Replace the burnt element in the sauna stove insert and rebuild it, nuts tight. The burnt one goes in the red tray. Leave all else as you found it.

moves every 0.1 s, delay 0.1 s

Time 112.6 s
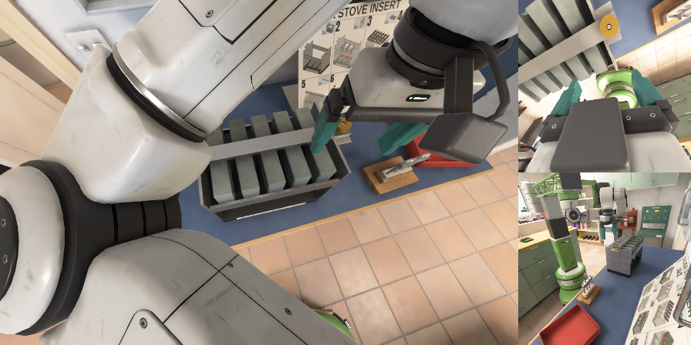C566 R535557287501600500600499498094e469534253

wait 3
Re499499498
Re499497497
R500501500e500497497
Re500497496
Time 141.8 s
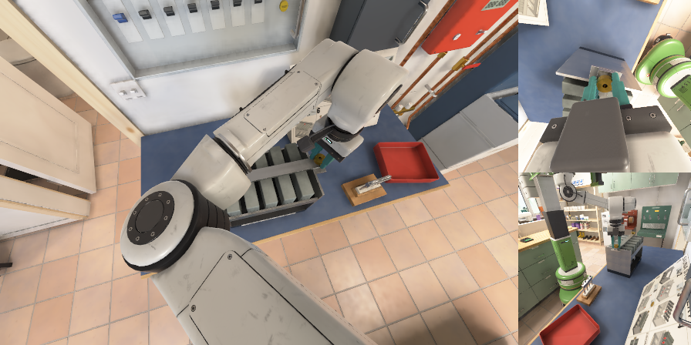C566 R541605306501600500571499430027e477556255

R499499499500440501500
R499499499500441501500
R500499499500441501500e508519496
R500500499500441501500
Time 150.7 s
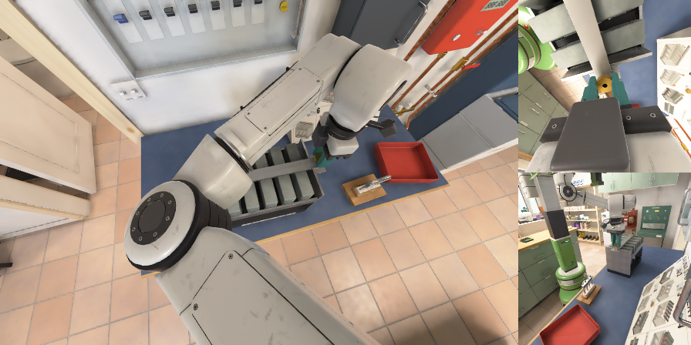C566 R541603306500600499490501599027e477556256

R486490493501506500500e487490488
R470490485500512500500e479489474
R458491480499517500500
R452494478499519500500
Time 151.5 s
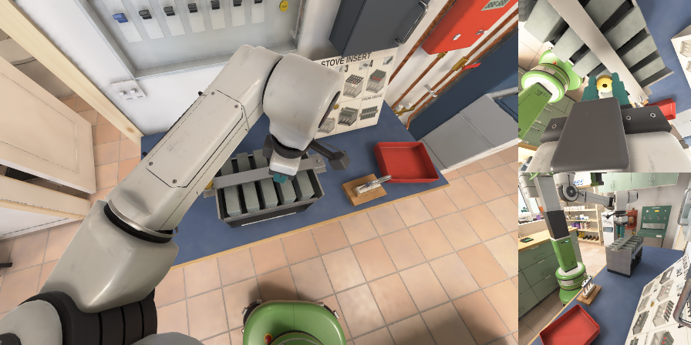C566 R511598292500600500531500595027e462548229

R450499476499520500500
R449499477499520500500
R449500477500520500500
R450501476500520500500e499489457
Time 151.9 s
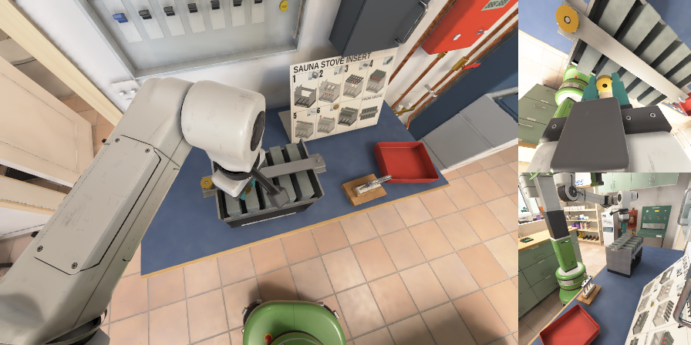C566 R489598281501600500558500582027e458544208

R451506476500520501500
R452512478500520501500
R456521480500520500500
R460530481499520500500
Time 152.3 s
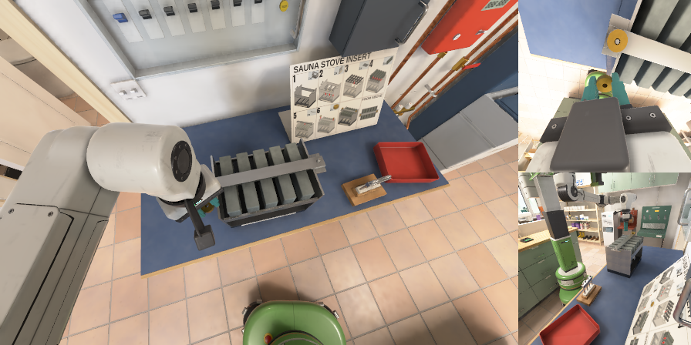C566 R468602271500600500579500561027e459541191

R467539484500520500500e506512486
R473545487500520501500e506515491
R479549491500520501500e506519496
R484552493500521500500e506521500
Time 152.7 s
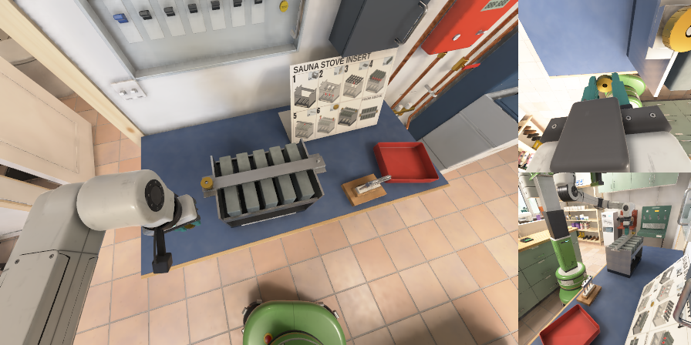C566 R455620265500600500594500535027e461547184

R489553495500521500500e506521504
R492553496500520501500e506522506
R495553498500519501500e507523509
R498550499500518500500e507523510
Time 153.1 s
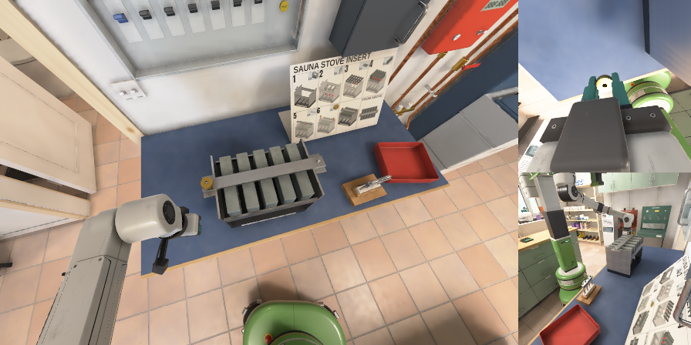C566 R450643262500600499600500505027e464556186

R499541500500513500500e506517509
R500531500501507500500
R500519500
R501512499500501500500
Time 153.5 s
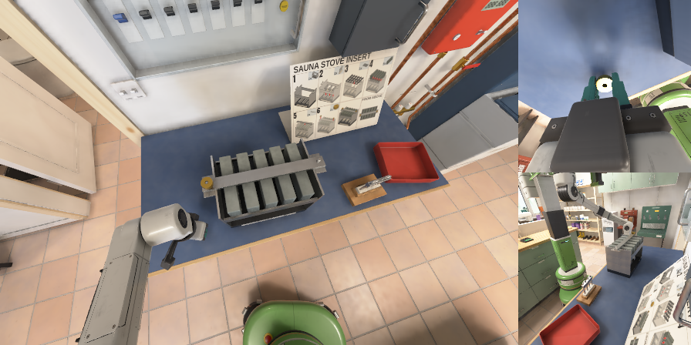C566 R450660262501600500599499489027e467564190

hold
R500501500
hold
hold
R500500500500500500515
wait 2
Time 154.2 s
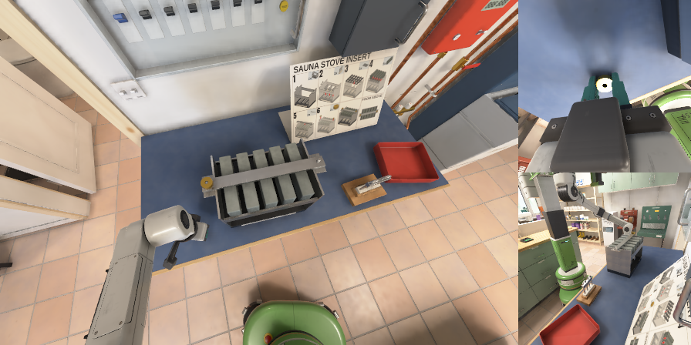C566 R449662262500600500599500488027e467566190

hold
hold
hold
R501494500
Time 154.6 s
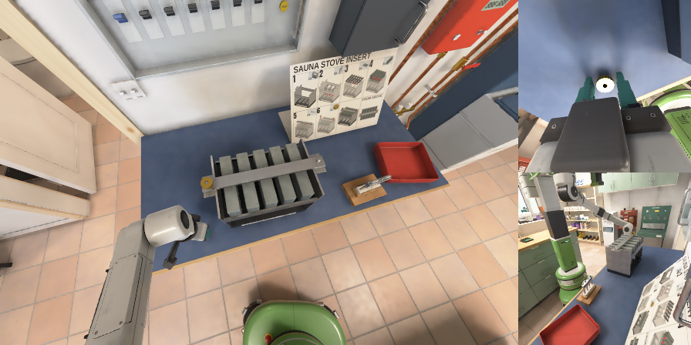C566 R449662262500600500599500488042e467566191

R501484500
R500472500500506501500
R500463500500517501500
R501457502500526500500
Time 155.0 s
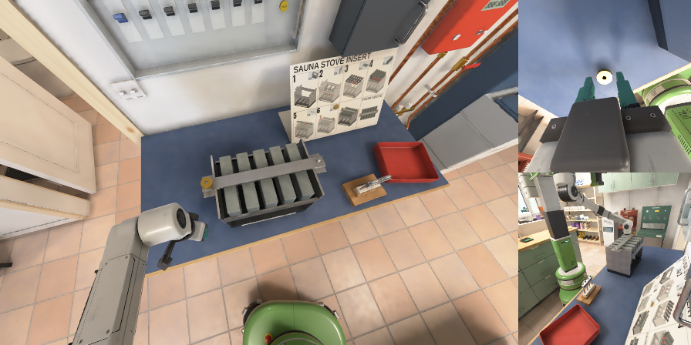C566 R450653262499600500598501481042e466563189

R501451502500530499500e488465496
R502448503499532499500
R503447504499533500500
R505448508500533500500
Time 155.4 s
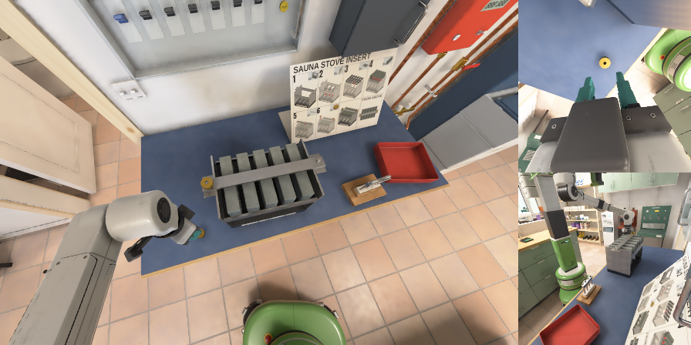C566 R450632263500600500580500440042e461549186

R506448509500533499500
R509450512499533499500e493465509
R511452516500533500500
R515455523500533500500
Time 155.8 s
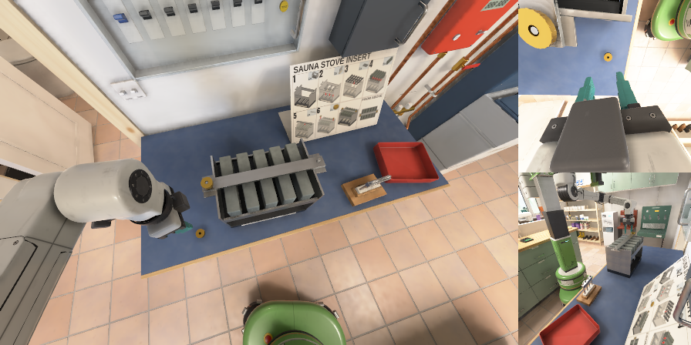C566 R453610268500600500541500409042e458534187

R518461528499532500500
R521470533499531499500
R523482534500529499500e497490535
R520492530500524500500
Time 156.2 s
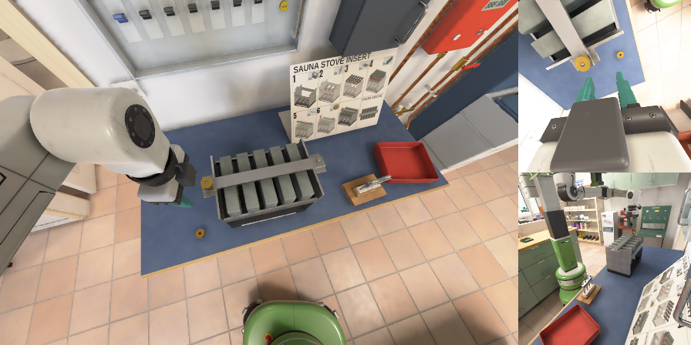C566 R461595281500600500495500400042e456525198

R515497523500517500500
R508499513500510500500
R503500505
R501500501e500507499
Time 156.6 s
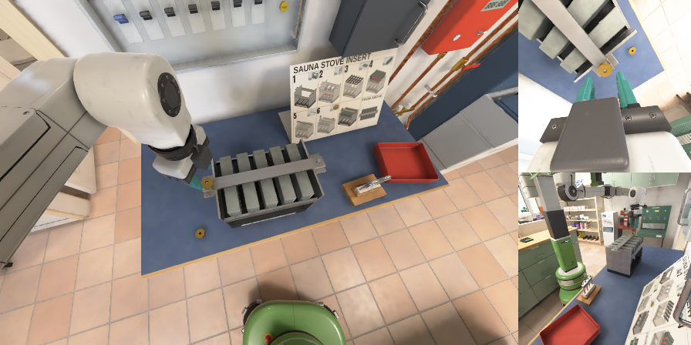C566 R466594289500600499473499404042e456524208

hold
hold
hold
hold
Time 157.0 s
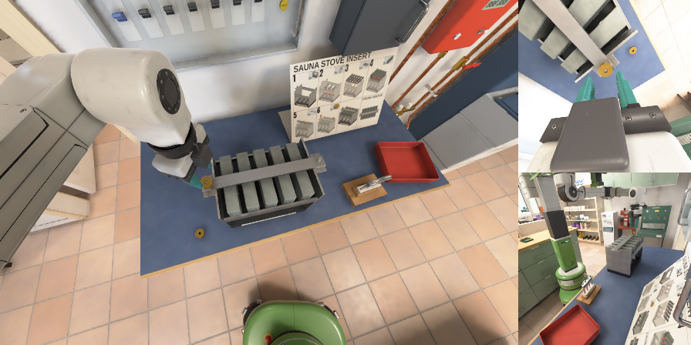C566 R467593289500600500473500404042e456525208

hold
R500511499
R500522497
R500525498
R500522499501500500500
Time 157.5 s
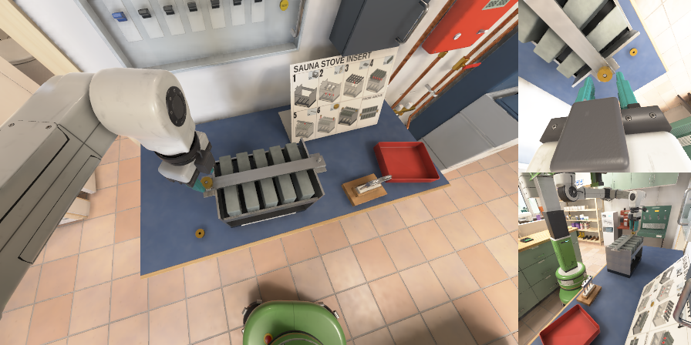C566 R467599288500600499473499404042e456528208

R500516500
R500509500
R500504500
hold
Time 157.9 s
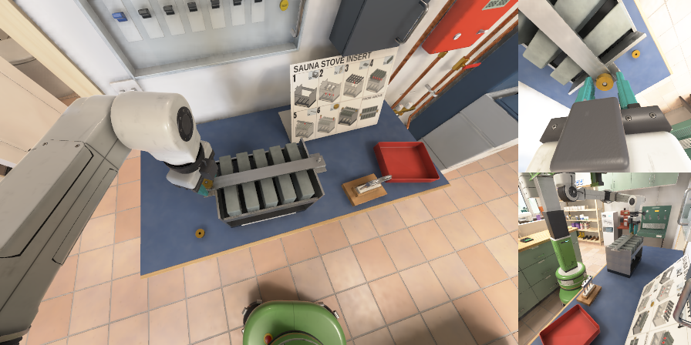C566 R467605288500600500473500404042e456532208

hold
R500500500500500500478
hold
hold
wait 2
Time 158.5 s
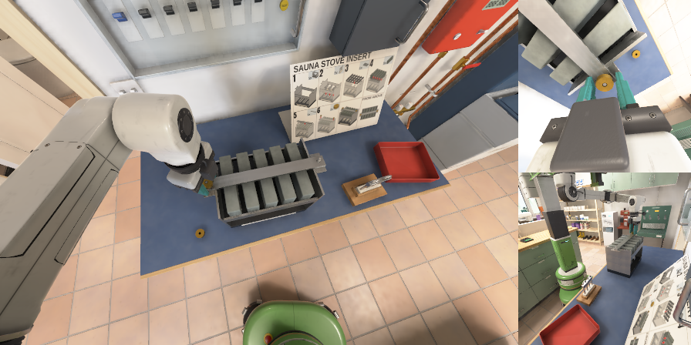C566 R467606288500600500473500404035e456533208

hold
hold
hold
R500499499500500500490
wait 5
R500499500500485500500e500498501
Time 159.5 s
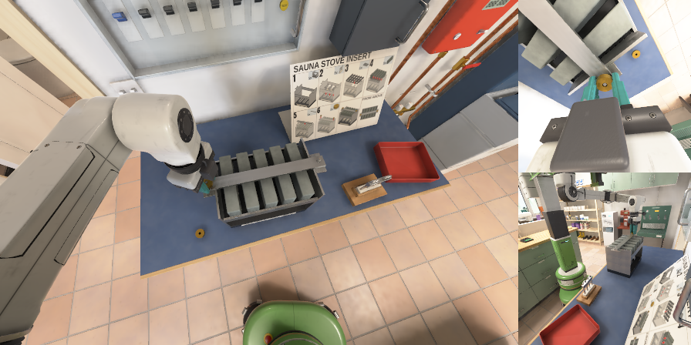C566 R467605288500600500473500404028e456533208

R500499500500468500500
R500499500500454500500
R500499500500446500500e500503498
R500499500500442500500
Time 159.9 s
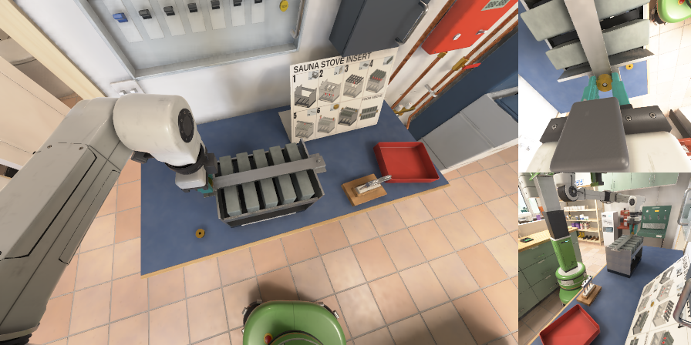C566 R467606288500600500525500403027e456534208

R500499500501442500500
R500499500501442500500e501506499
R500499500501442500500
R500499501501441500500e501506499
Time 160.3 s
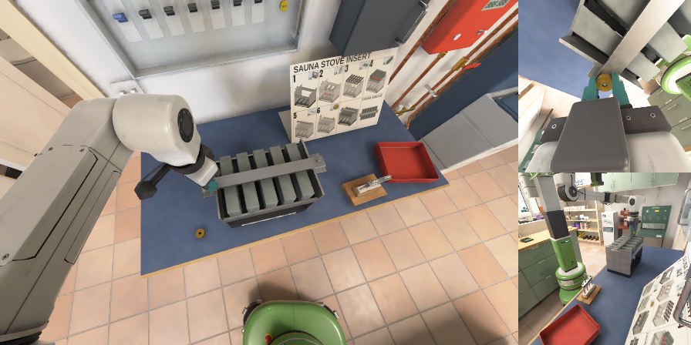C566 R467606288500600500590500456027e456536207

R500499501501441501500
R499499501501441501500e501506499
R499499501501442501500
R499499501501442501500e501506499
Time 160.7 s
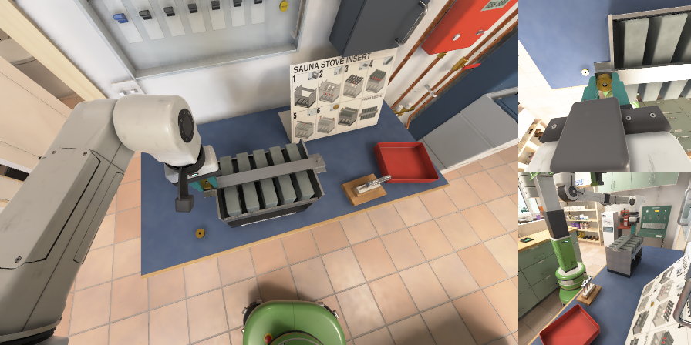C566 R467606288501600500591500541027e457539207

R499499501500441501500
R499499500500441501500e501507498
R499499500501442501500
R498499500500442501500
